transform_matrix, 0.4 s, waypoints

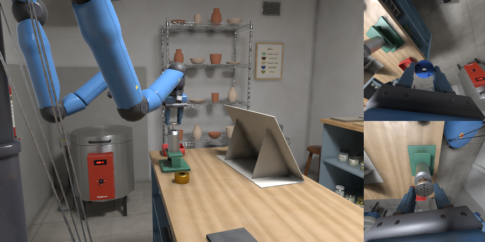R 546 -30 212, 10 23 -97, -92 40 0, 46. L 467 185 227, 28 -2 -96, -20 98 -8, 46. Base. Camera -271 -897 414, 70 70 -17, 70 -71 -1
right matrix: -0.389 -0.916 0.099 0.546 -0.887 0.402 0.226 -0.030 -0.247 0.000 -0.969 0.212; gripper: 0.046
left matrix: -0.939 -0.197 0.282 0.467 -0.213 0.977 -0.025 0.185 -0.271 -0.083 -0.959 0.227; gripper: 0.046
base: 0.000 0.000 0.000

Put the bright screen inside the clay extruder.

right matrix: -0.387 -0.917 0.099 0.546 -0.888 0.399 0.227 -0.030 -0.247 0.000 -0.969 0.201; gripper: 0.036
left matrix: -0.939 -0.197 0.283 0.467 -0.213 0.977 -0.025 0.184 -0.271 -0.083 -0.959 0.227; gripper: 0.036
